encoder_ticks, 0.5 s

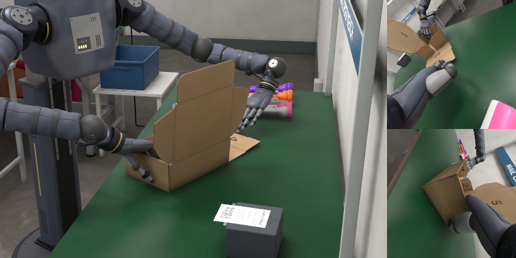R joints 48 58 -73 104 91 -28 -73, 518 -165 786, 51 12 -85, -3 99 11, 7, tips 12 42 123, 21 64 125, 4 63 125, -12 63 122, -28 64 110. L joints 37 47 -31 65 94 -91 -94, 510 361 765, 0 -6 -100, 7 100 -6, 41, tips 46 -84 63, 27 -143 97, 4 -138 116, -17 -145 97, -39 -125 83. Torso joints 649. Base. Camera 1456 -1182 1478, -57 73 -37, 79 61 -1
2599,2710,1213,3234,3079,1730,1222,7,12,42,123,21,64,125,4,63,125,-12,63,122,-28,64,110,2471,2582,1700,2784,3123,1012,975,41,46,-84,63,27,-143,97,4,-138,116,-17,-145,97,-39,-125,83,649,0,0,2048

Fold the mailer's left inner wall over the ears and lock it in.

2591,2700,1206,3223,3067,1739,1216,0,16,51,121,21,62,124,4,62,124,-12,61,121,-27,64,109,2475,2570,1705,2748,3193,996,949,48,46,-84,64,27,-142,98,5,-153,103,-18,-144,99,-39,-126,82,648,0,0,2048
